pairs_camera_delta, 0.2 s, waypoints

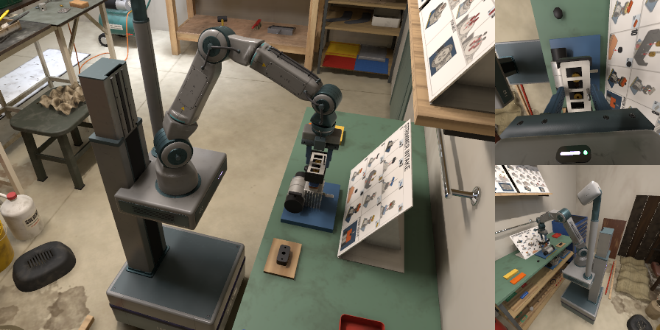R 221 -11 1266, 0 77 64, 96 18 -21, 50. Base. Camera 987, 0 -77 -63

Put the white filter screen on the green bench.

position x=+0 y=-7 z=-6 grip=-5 | base forward=+0 left=+0 turn_left=+0.0
